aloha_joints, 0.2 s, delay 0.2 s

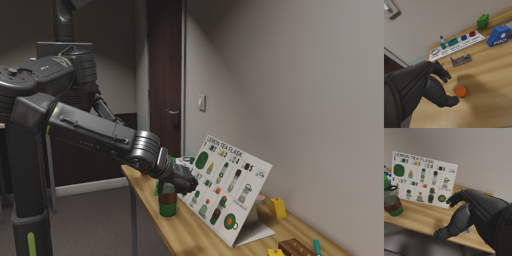R joints 97 127 -122 110 123 -37 -25, 272 -473 228, 7 50 -87, 99 -14 0, 67, tips 12 -1 104, 20 79 105, 5 79 105, -8 34 56, -18 33 50. L joints 33 59 -92 119 -9 -58 116, 365 197 62, 6 -23 -97, -96 -27 0, 42, tips 13 -12 104, 20 -67 105, 5 -67 105, -8 -34 55, -18 -33 50. Torso joints 923. Base. Camera -9 -1190 586, 40 88 -24, 91 -41 2
[0.581, 1.037, -1.605, 2.068, -0.153, -1.011, 2.027, 0.53, 0.013, -0.012, 0.104, 0.020, -0.067, 0.105, 0.005, -0.067, 0.105, -0.008, -0.034, 0.055, -0.018, -0.033, 0.050, 1.693, 2.211, -2.136, 1.919, 2.150, -0.649, -0.440, 0.83, 0.012, -0.001, 0.104, 0.020, 0.079, 0.105, 0.005, 0.079, 0.105, -0.008, 0.034, 0.056, -0.018, 0.033, 0.050, 0.923, 0.000, 0.000, 0.000]

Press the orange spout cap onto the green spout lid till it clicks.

[0.563, 1.000, -1.605, 2.022, -0.179, -1.012, 2.041, 0.53, 0.013, -0.012, 0.104, 0.020, -0.067, 0.105, 0.005, -0.067, 0.105, -0.008, -0.034, 0.055, -0.018, -0.033, 0.050, 1.691, 2.210, -2.135, 1.921, 2.147, -0.647, -0.439, 0.83, 0.012, -0.001, 0.104, 0.020, 0.079, 0.105, 0.005, 0.079, 0.105, -0.009, 0.034, 0.055, -0.018, 0.033, 0.050, 0.923, 0.000, 0.000, 0.000]
